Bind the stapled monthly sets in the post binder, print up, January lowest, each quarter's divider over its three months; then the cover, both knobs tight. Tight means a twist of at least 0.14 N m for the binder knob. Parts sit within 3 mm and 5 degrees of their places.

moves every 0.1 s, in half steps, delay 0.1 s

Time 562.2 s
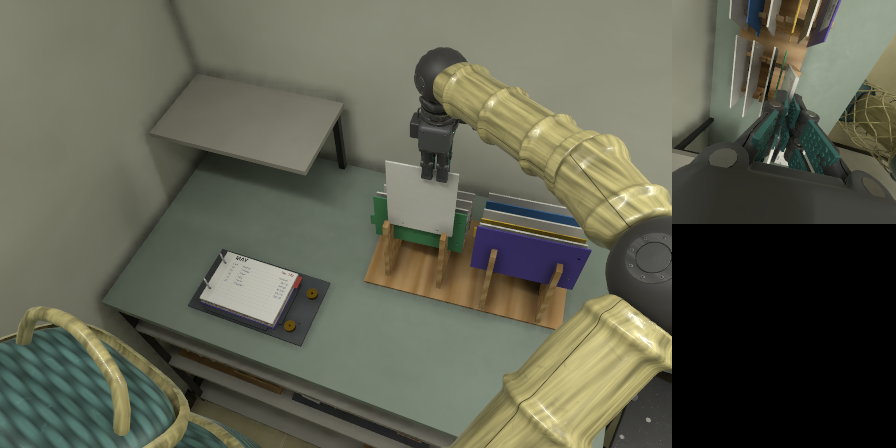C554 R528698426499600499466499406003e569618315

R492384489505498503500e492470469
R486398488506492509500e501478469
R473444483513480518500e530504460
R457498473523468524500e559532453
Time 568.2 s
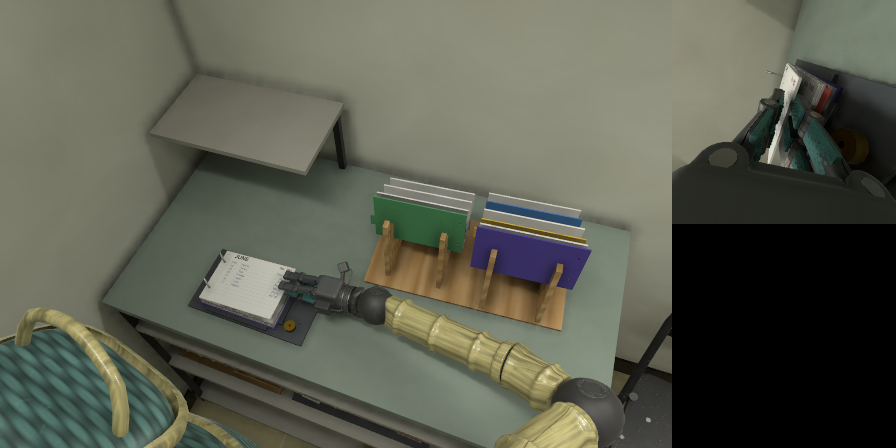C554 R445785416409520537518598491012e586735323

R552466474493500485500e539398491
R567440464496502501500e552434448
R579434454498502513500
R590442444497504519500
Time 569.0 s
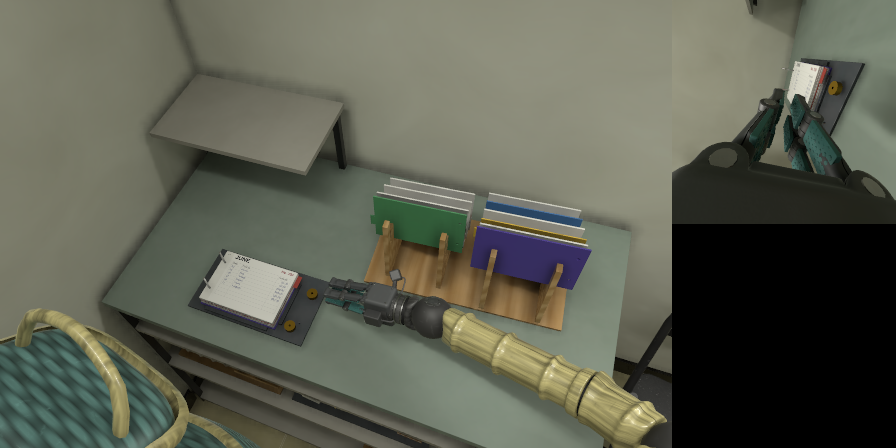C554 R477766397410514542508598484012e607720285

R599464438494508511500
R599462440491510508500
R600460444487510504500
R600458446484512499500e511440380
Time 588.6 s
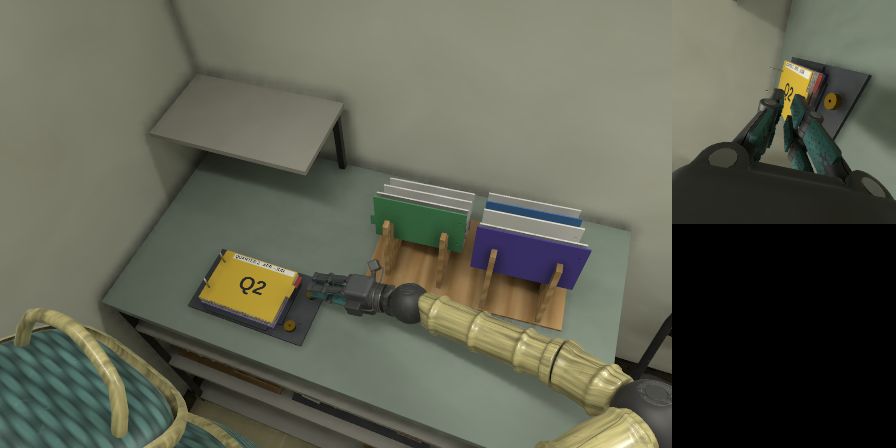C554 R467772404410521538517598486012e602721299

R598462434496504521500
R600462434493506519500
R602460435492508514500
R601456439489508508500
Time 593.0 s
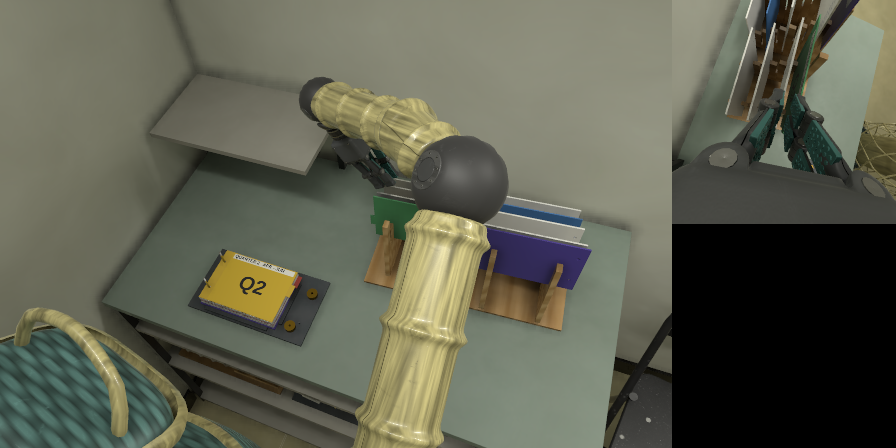C554 R503726445549585481466499406012e526630358

hold
R498520500e505516507
R498542502e504526513
R500554502e501528516
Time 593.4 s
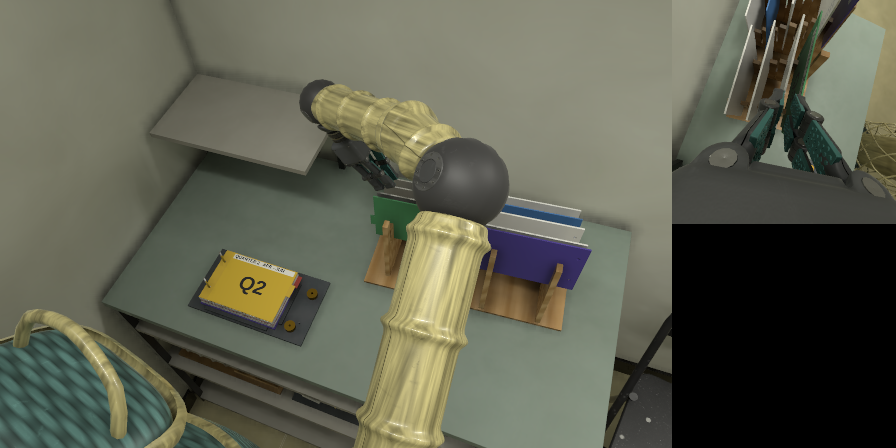C554 R503731446549585481466499406012e527633359

R500552500e500526514
R498548498e500524512
R498540498e500520512
R498526500
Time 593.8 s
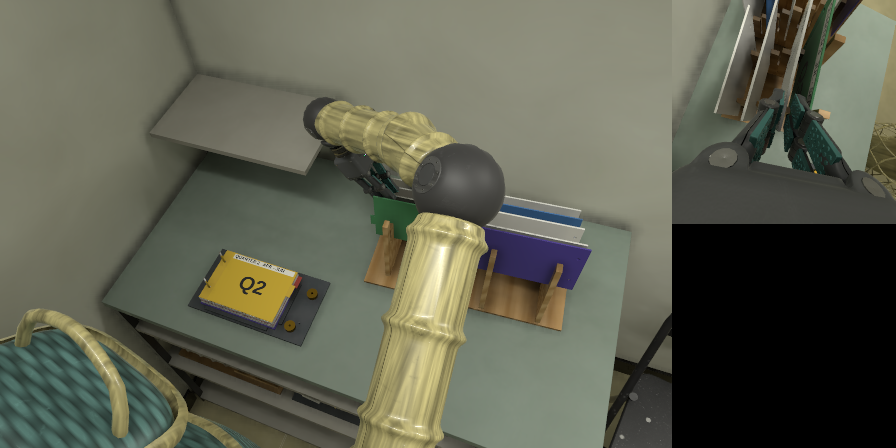C554 R503741446549585481466499406012e527639362

hold
hold
hold
hold
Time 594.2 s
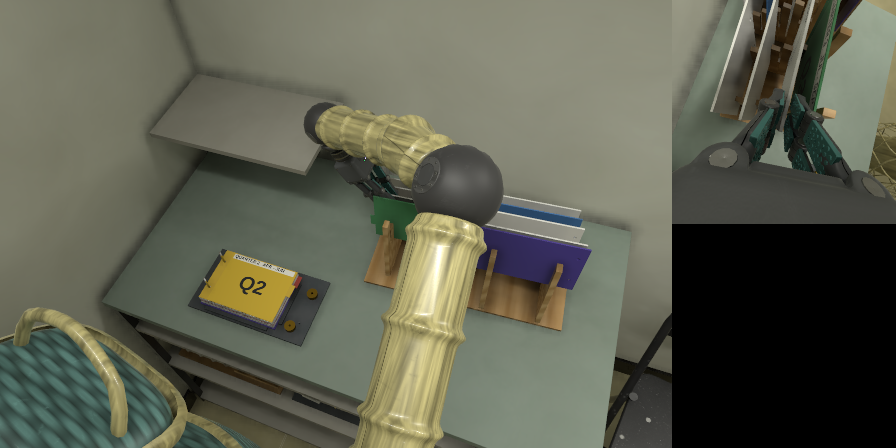C554 R503743446549585481466499406012e526639363

hold
hold
R500498498500502500488
hold
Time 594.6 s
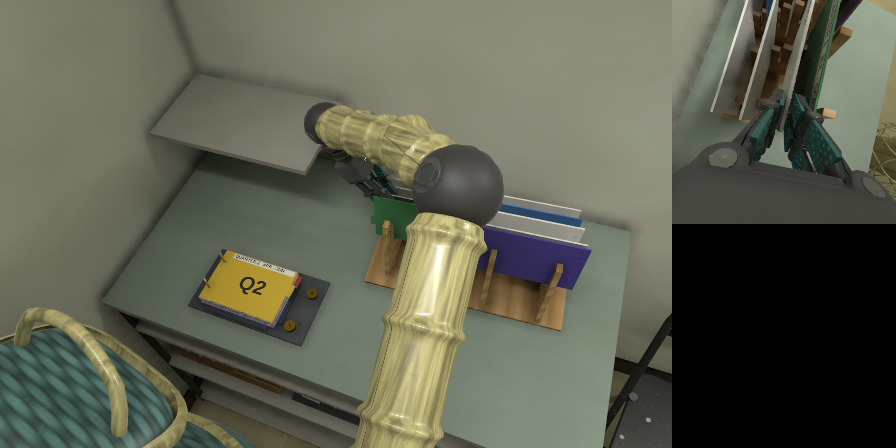C554 R503742446549585481465499406007e526639363

R500500500500500500500
hold
hold
hold
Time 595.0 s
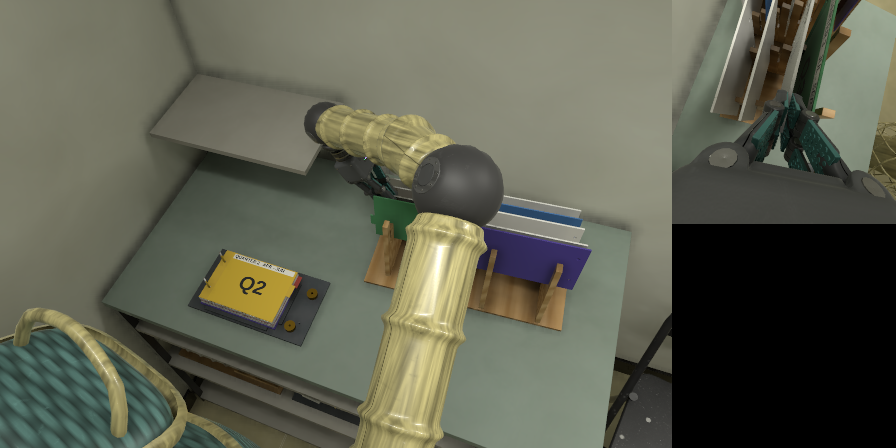C554 R503742446549585481465499406003e526639363

hold
R504474499501500506500
R509444496504500509500e529470470
R517412493507500515500e545456455
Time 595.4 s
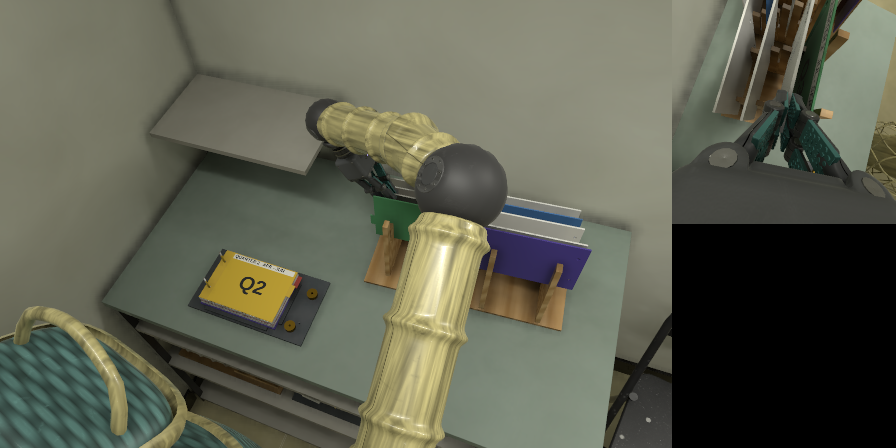C554 R504737446546587482465499406003e530636359

R519394491507500519500e553452446
R515386493509502527500e563456440
R509394494510502535500e572468438
R505410495514500542500e584486436
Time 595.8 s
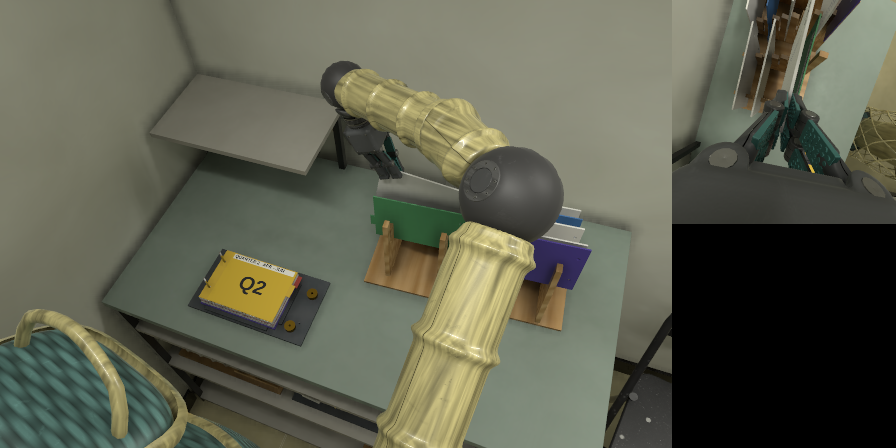C554 R507714444527596489465499406003e543626346

R509428492516500546500e596504434
R524446488517502550500e607522428
R538460483517502550500e614538423
R545472480517500550500e614554423
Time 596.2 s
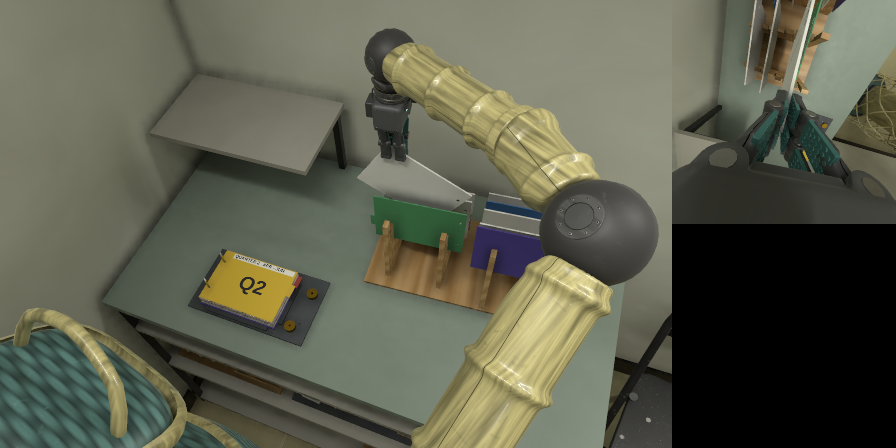C554 R511700441491600503465499406003e566630330

R547480478517500550500e608564424
R549496477517500552500e604578423
R550512475517500552500e598592424
R553520476517502550500e588598425
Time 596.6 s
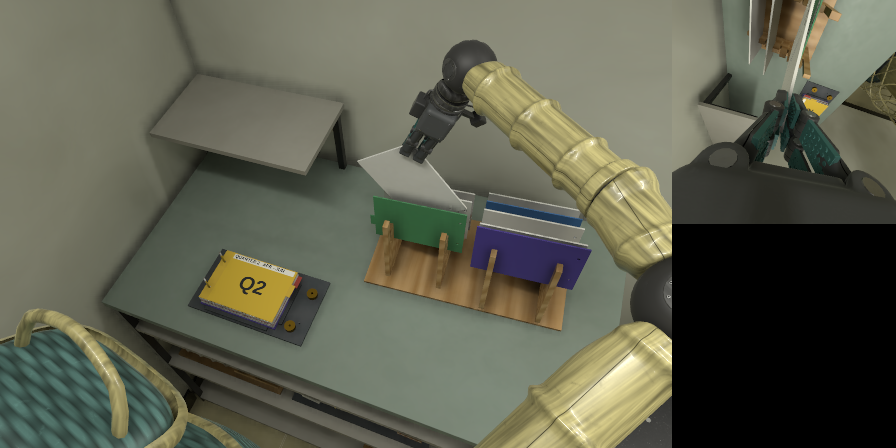C554 R523699435451585517465499406003e588646313

R551526477517502548500e577602430
R547536479516500542500e563602440
R544542482513500538500
R538544485512500534500
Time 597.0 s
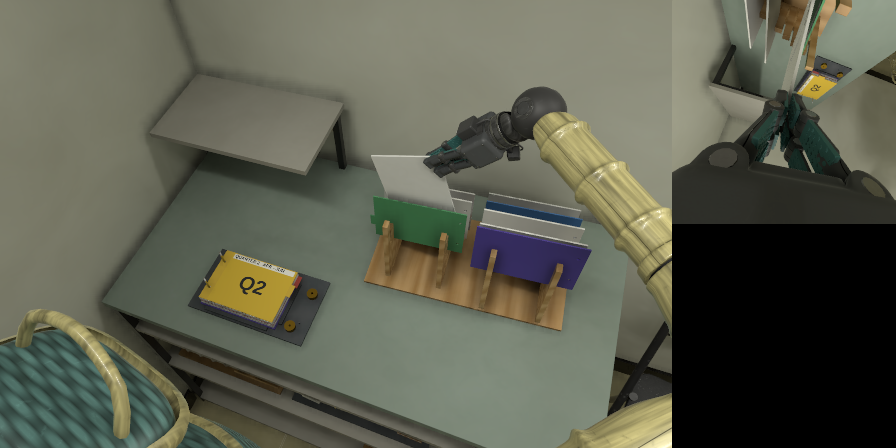C554 R532705431430566525465499406003e602667300

R532540486511500528500
R521536490507500519500
R509530494504500511500
R500518498
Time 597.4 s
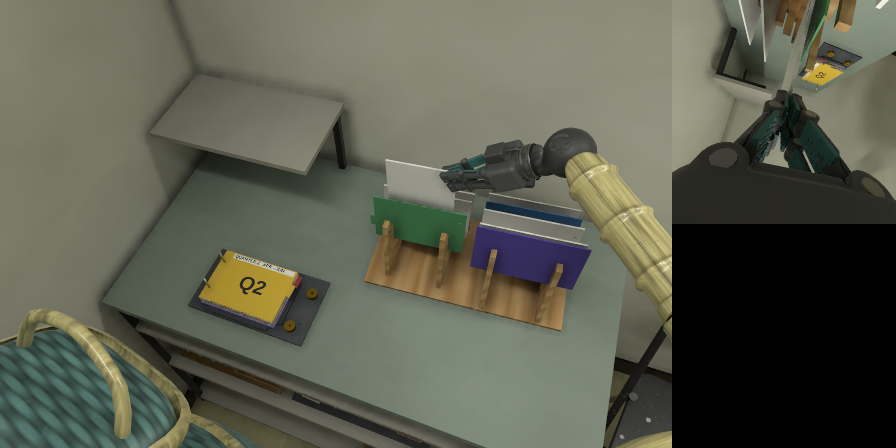C554 R538713429420553529465499406003e606679294

hold
hold
hold
R500500500498500500510
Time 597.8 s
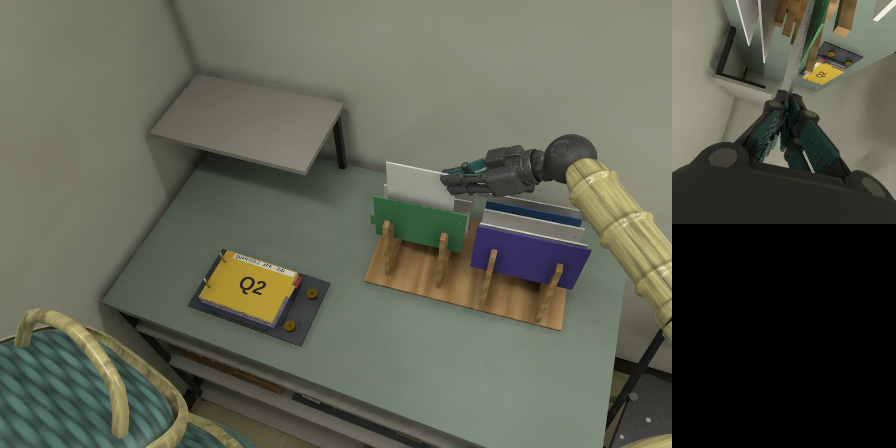C554 R538714429420552529465499406005e606679294

R500500500498500500506
hold
hold
R496498501500500498500
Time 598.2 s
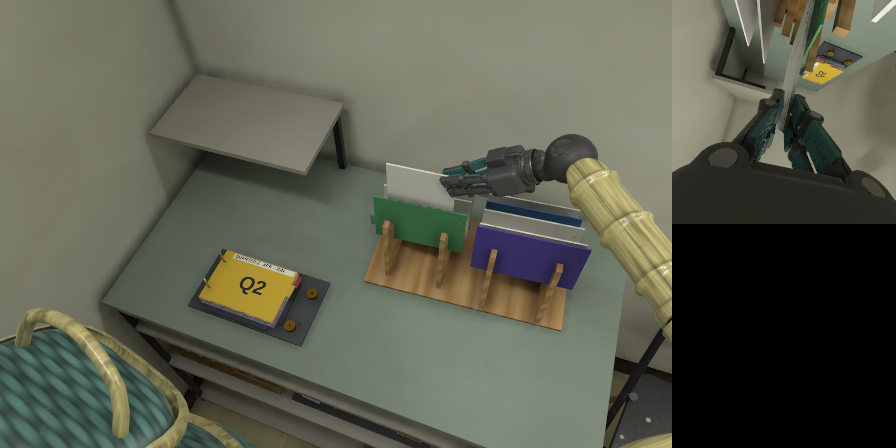C554 R538714429420552529465499406012e606679294

R494498501496500489500e495482507
R491496504492500475500
R485494505487500464500e477436532
R481492505484500454500e467420542
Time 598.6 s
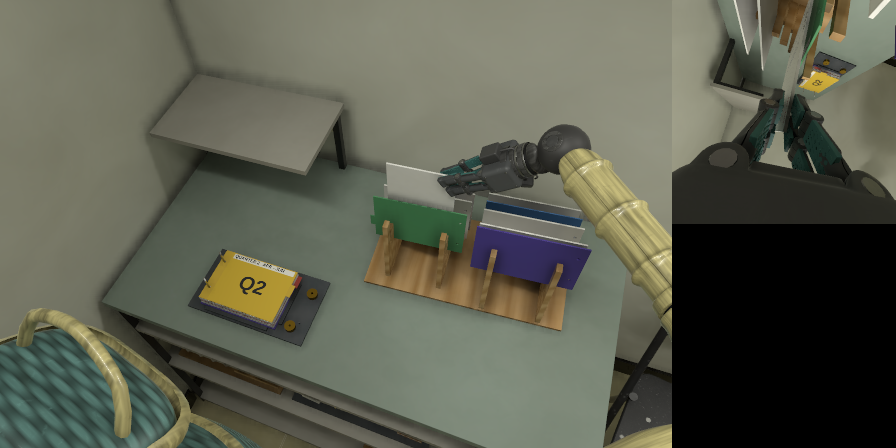C554 R536714430429566525465499406012e603671298

R483492507483500448500e457408546
R485490507482500446500e448404552
R485490507480500447500
R483490507480500447500
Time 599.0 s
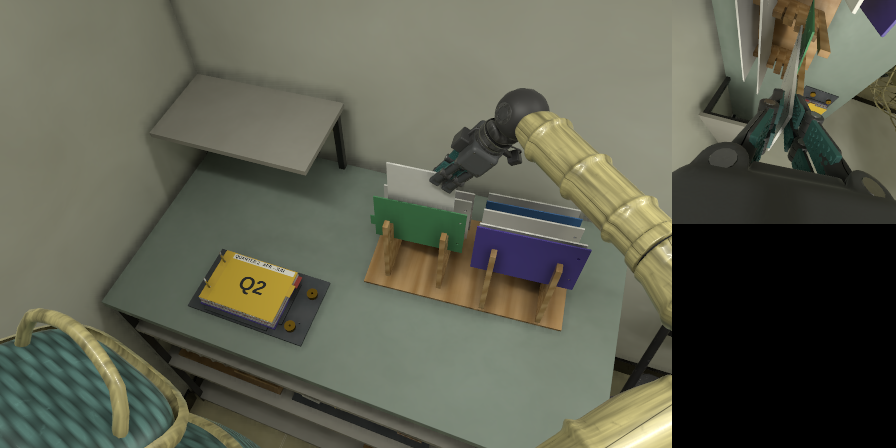C554 R533712431460591514465499406012e593651308

R483492507481498449500e425418560
R485492505483498452500e427432558
R489492504487500462500e439446545
R492494503491500473500
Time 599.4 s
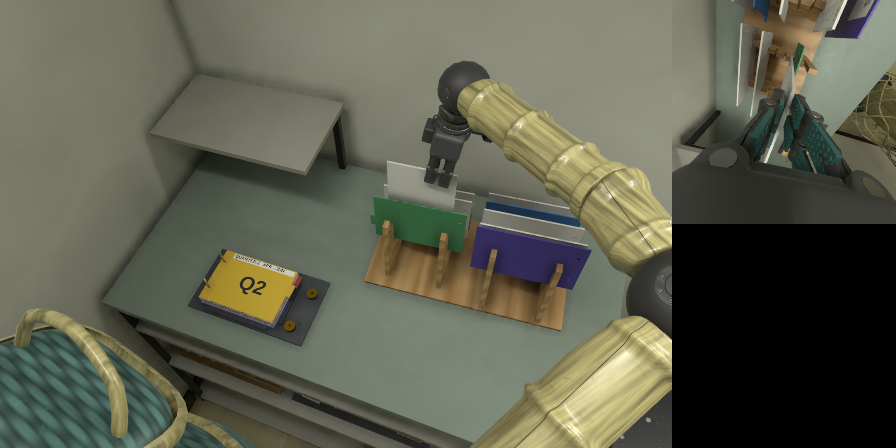C554 R530711432493600502465499406012e578636320

R496498501494500487500
hold
hold
hold
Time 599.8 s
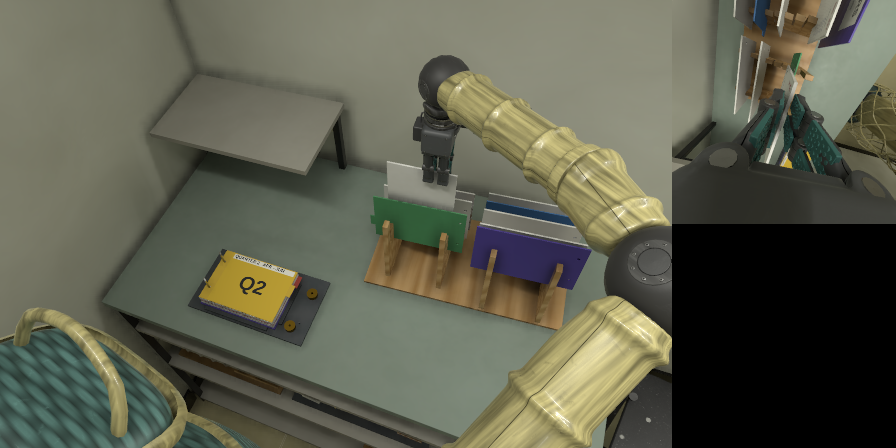C554 R530710432498600499465499406012e575634322

R498498500500500500488
hold
R498500500
hold
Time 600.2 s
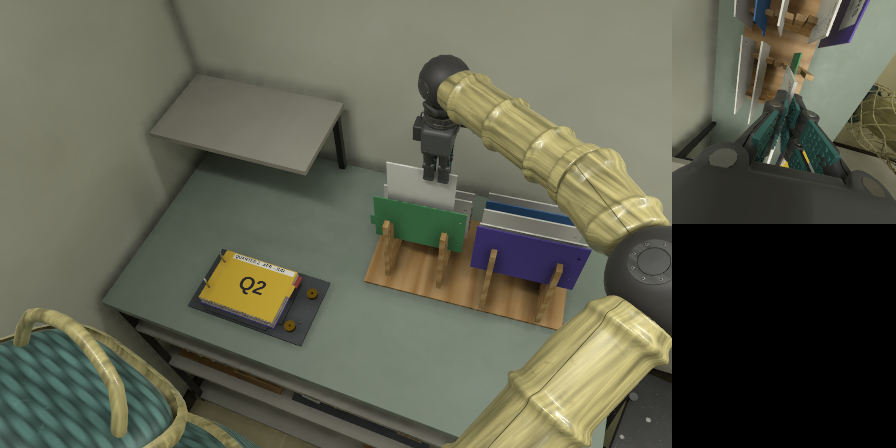C554 R530710432498600499465499406003e575634323

hold
hold
R500472500
R500440502e490478492
R501406506e486470490
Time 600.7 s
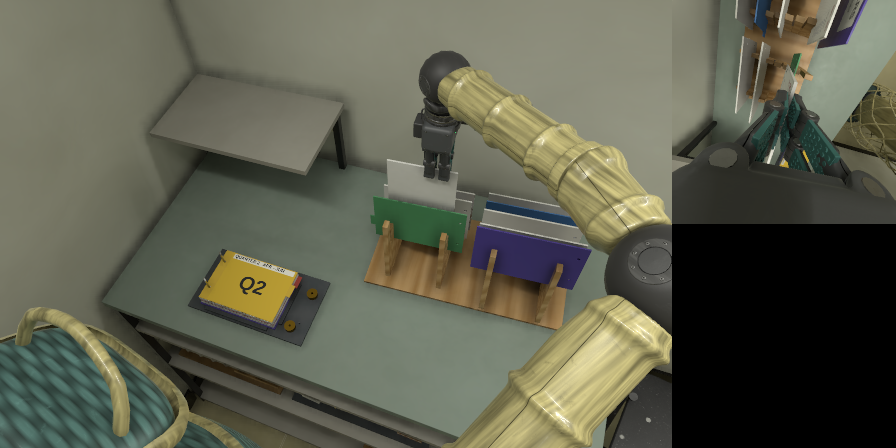C554 R530704433498600499465499406003e574631322

R501390508502500500500e482466491
R494388501505496503500e491468481
R483406487510488508500e507478468
R470446467517478517500e539502446
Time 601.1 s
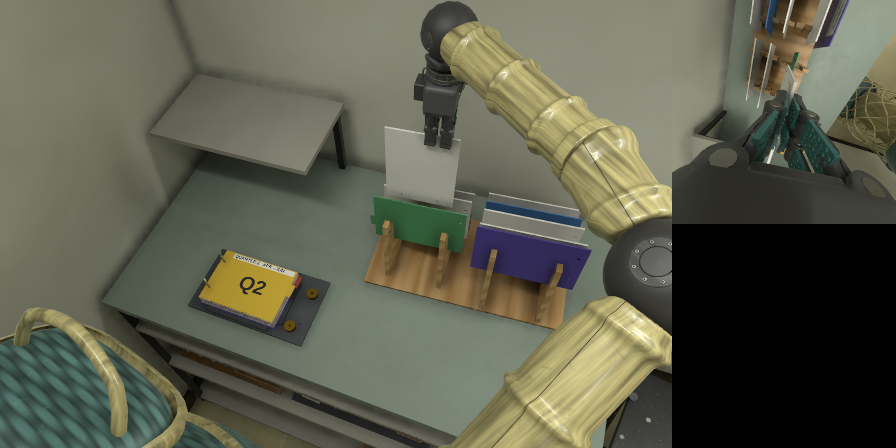C554 R527680432494600505471503404003e573625317

R457490451525470526500e567532431
R452516446528466532500e579552429
R450530448528464534500e578566435
R449542452528464532500e571578445
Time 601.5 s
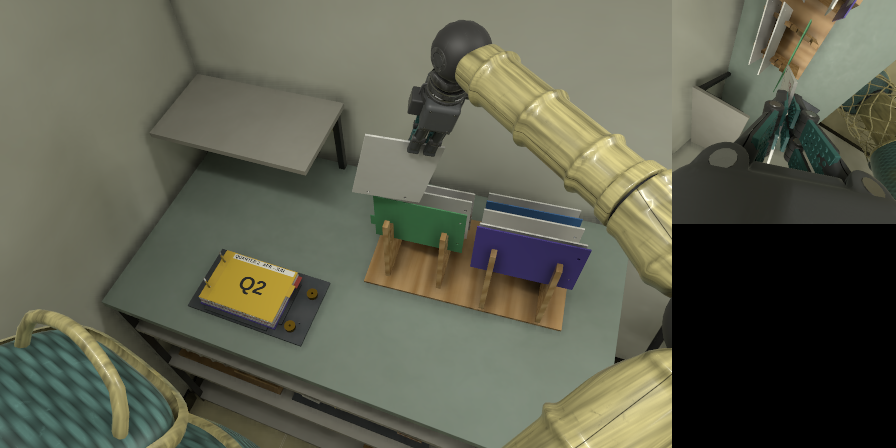C554 R517684420469593521494520402003e588634303

R448550456528464530500e565586452
R448562460528464530500e558594461
R449572464530462529500e553602468
R450584472532462529500e545608478
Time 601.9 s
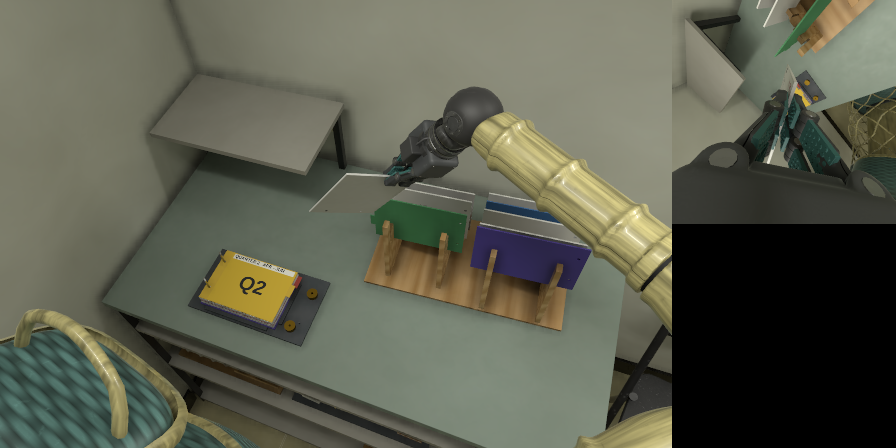C554 R506697412444578528514542411003e600653294

R449590477532464529500e538614485
R446594481532466529500e529608493
R444594483533468527500e516584501
R441596488533472527500e508566509
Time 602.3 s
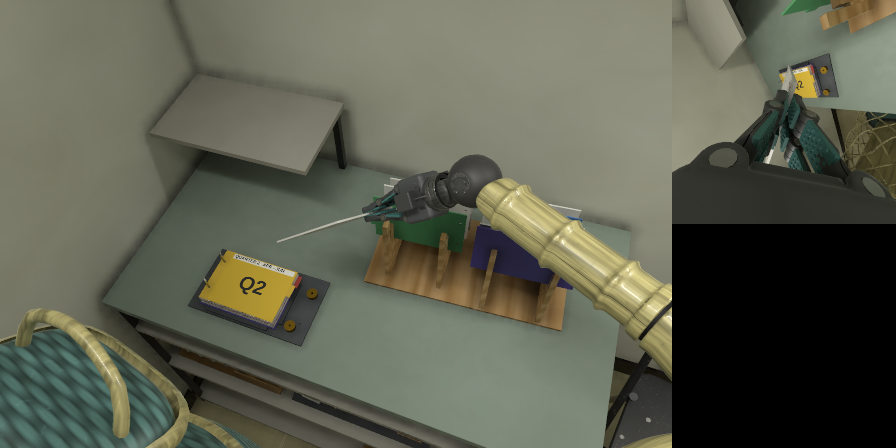C554 R496715409425560528523563426003e606674292

R437596491533472529500e502572522
R433596498535474528500e496584535
R427598501537478526500e491598542
R420598506537484526500e482610548
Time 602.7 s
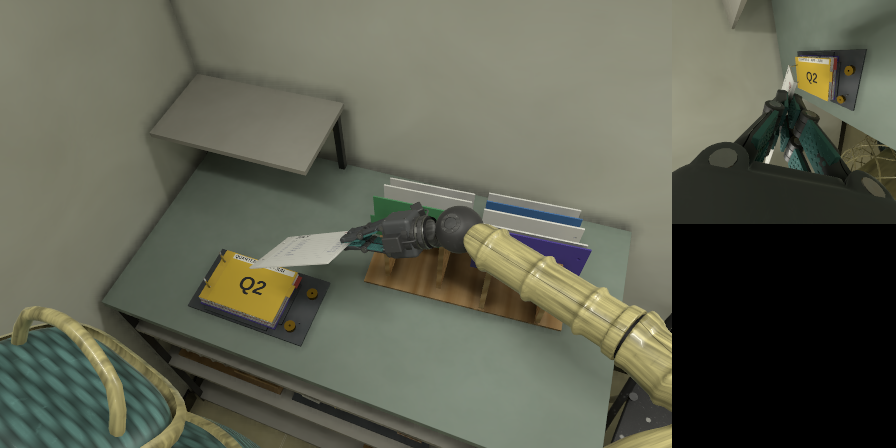C554 R482735409410536525520585451003e605691299

R412594509537490524500e473612554
R407588514536494520500e465614555
R406580519534500518500e460610552
R412574520531504515500e456620540
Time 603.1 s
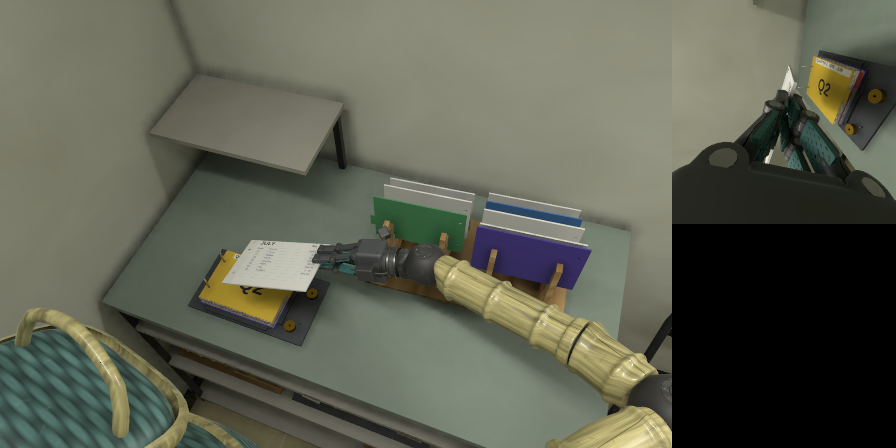C554 R460755413405512528506598479003e598715312

R418568519526508512500e454626526
R430562516522508510500e453612521
R437558513517508507500e453604512
R448554513515508505500e456600502
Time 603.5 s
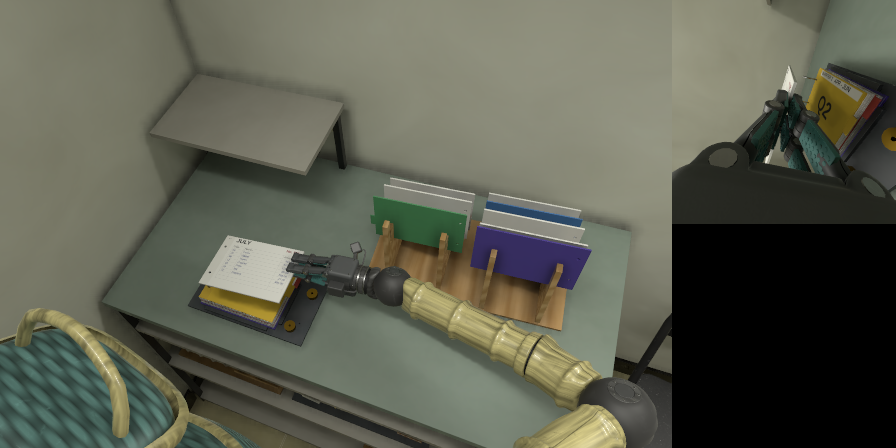C554 R446767417406501535500600495003e588738317

R459550509511506506500
R472546505507504505500
R484540501504504501500
R492526501
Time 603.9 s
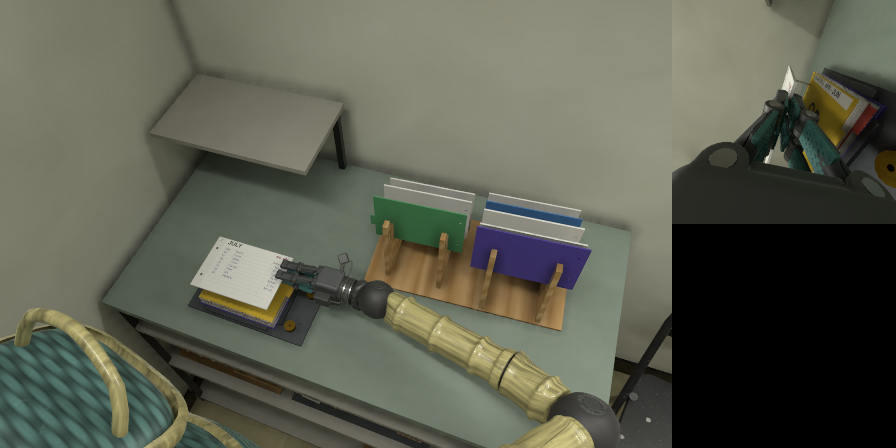C554 R441776419407498538498600500003e581753316

R496512499
hold
hold
hold
R500502500500500502500
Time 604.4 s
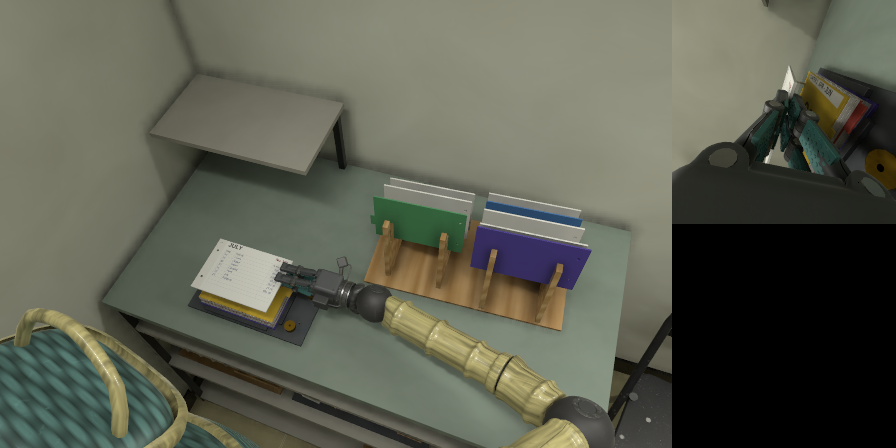C554 R441777419407498538498600500003e580754316

R500506500
R500508500
R500508500
R500510500
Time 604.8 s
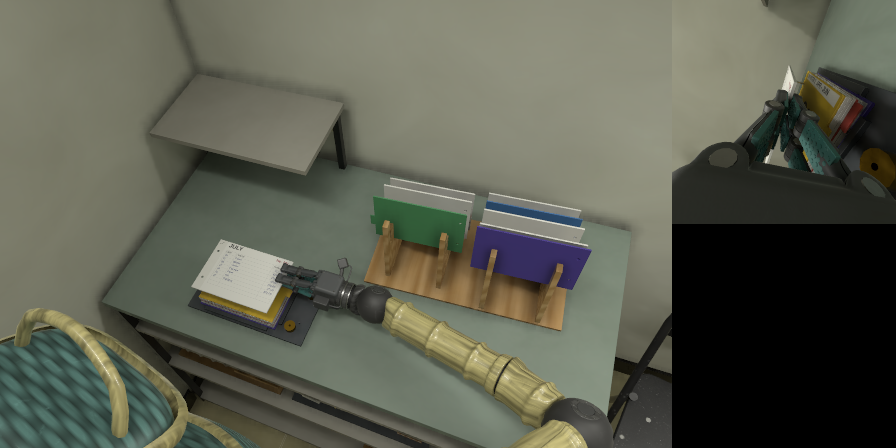C554 R441779419407497538497600500003e580756316

R500510500
R498512500497500496500
R498516502494498491500
R498518502494498487500
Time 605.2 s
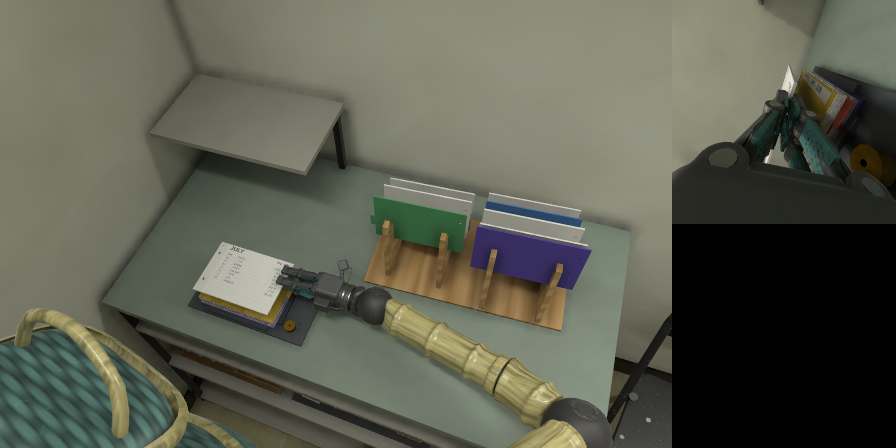C554 R441782419407501537500600498003e580754317

R498518502494500487500
R498514500494500489500
R500496500500500502500
hold
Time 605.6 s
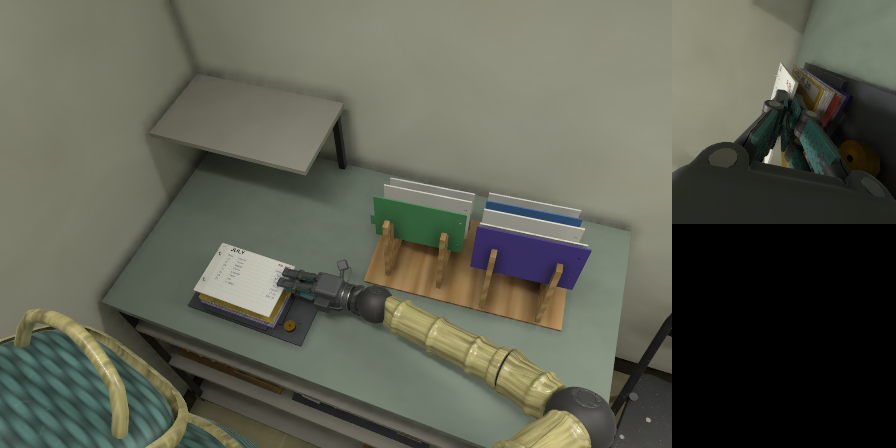C554 R441783419407503537503600497004e580752318

hold
hold
hold
R498494498500500500500
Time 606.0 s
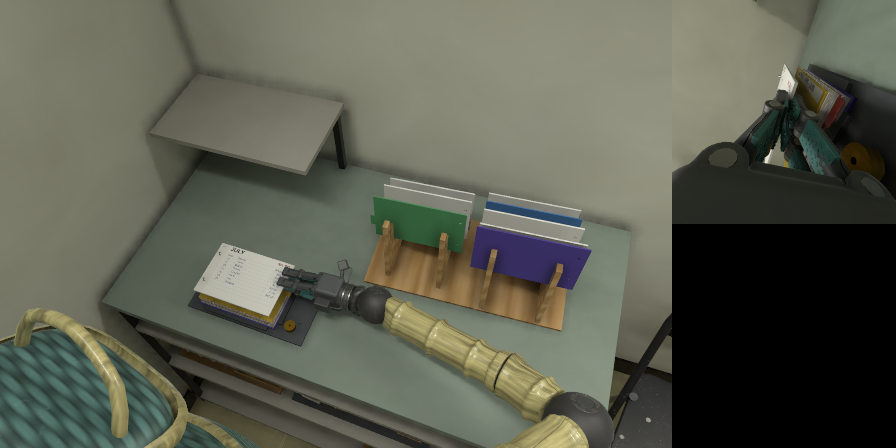C554 R441783419407502537501600498004e580753318

R500488498502500502500
R500482498503500504500
R498480500
R498480500501500504500
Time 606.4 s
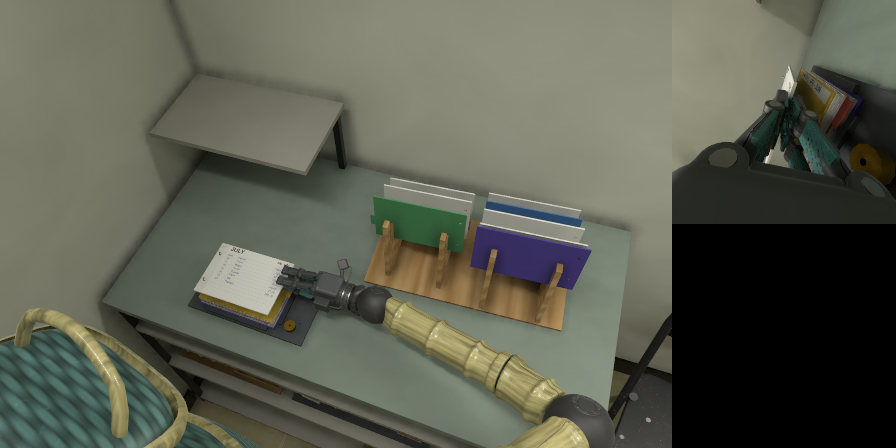C554 R441780419407500538500600499003e581753317

R498478500
R498486498
hold
hold
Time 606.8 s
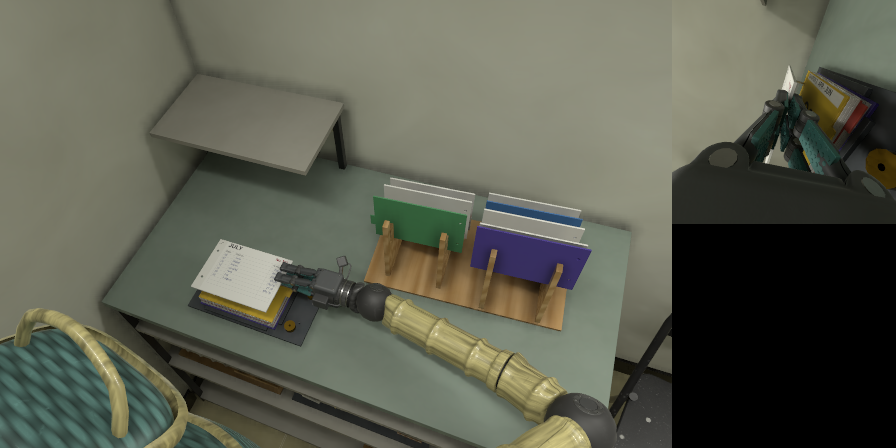C554 R441777419407499537499600499003e581753317

hold
R500502500
R500506500
R500506500
R498506500
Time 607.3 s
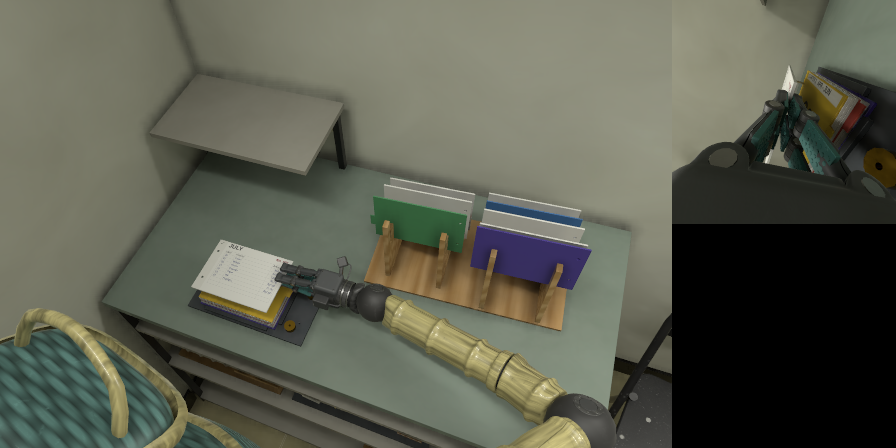C554 R441778419407499537499600499003e581753317

R498508500
R500510500
R500510500
R500510500500500498500
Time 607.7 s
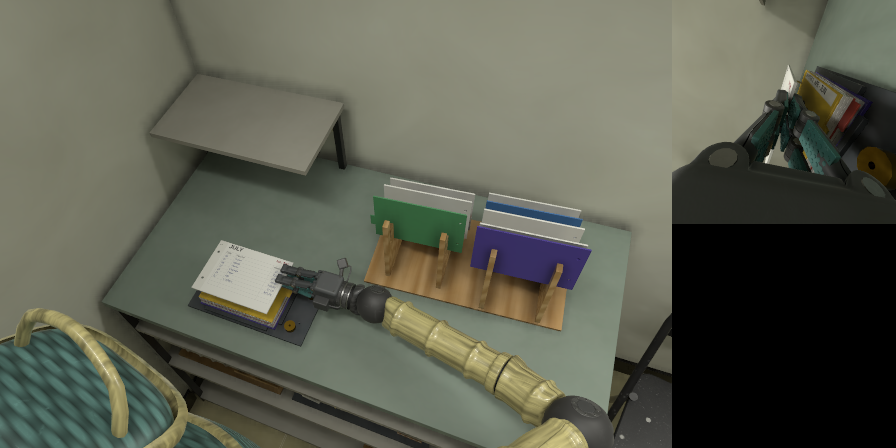C554 R441780419407498537498600500003e580755316

hold
hold
R500500500
hold
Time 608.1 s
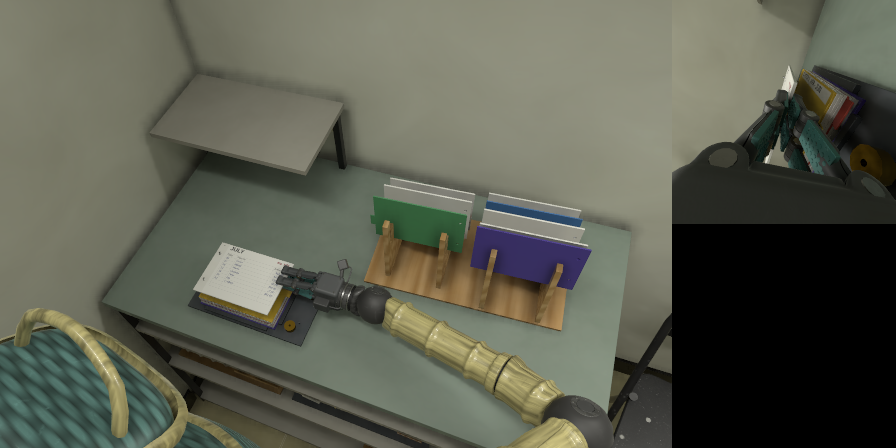C554 R441781419407500537499600499003e580754316

hold
hold
R498508500499500496500
R498514502497500492500
R498516502496500491500
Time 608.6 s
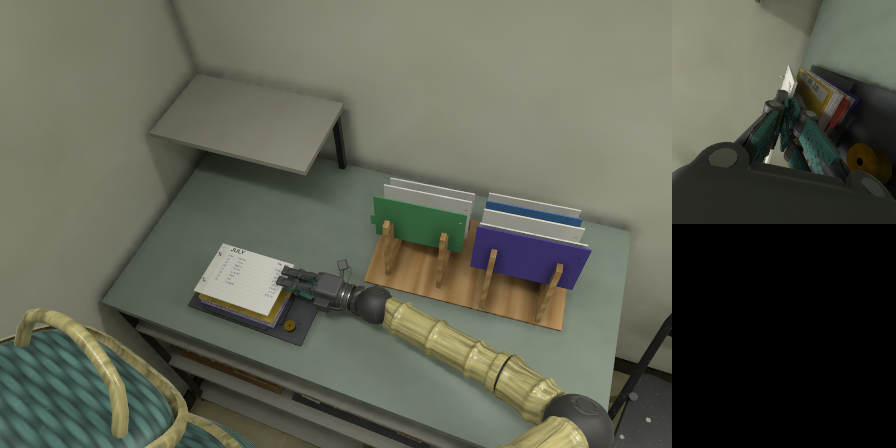C554 R441783419407503537502600498003e580752318

R498514500496500491500
R498508500497500492500
hold
hold
